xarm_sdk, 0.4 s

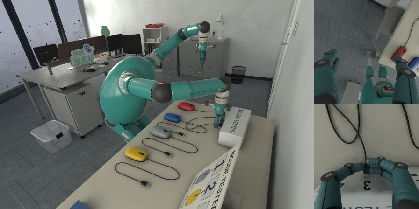R 585 -275 31, -1 0 -100, 30 95 0, 7, tips 0 -14 129, 12 7 130, -12 13 130. L 479 165 237, 0 0 -100, 0 -100 0, 126, tips 0 75 145, 12 -74 147, -12 -74 147. Base. Camera 506 -1055 589, -26 83 -48, 96 26 -8
right.set_servo_cartesian([585.1, -274.8, 30.7, 180.0, -0.8, 162.7])
right.set_gripper_position(45)
right.move_thumb(0.0, -14.0, 129.0)
right.move_index(11.5, 6.7, 130.3)
right.move_middle(-11.5, 12.8, 130.4)
left.set_servo_cartesian([479.2, 165.2, 237.1, 180.0, 0.0, 0.0])
left.set_gripper_position(850)
left.move_thumb(0.0, 75.1, 145.4)
left.move_index(11.5, -74.0, 146.6)
left.move_middle(-11.5, -74.0, 146.6)
base.move(0.0, 0.0, 0.0)

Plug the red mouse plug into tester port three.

right.set_servo_cartesian([591.9, -277.6, 31.2, 180.0, -0.7, 162.7])
right.set_gripper_position(0)
right.move_thumb(0.0, -0.6, 120.1)
right.move_index(11.5, -5.1, 122.9)
right.move_middle(-11.5, 0.1, 123.9)
left.set_servo_cartesian([479.4, 165.3, 237.0, 180.0, 0.0, 0.0])
base.move(-0.1, -0.1, 0.0)
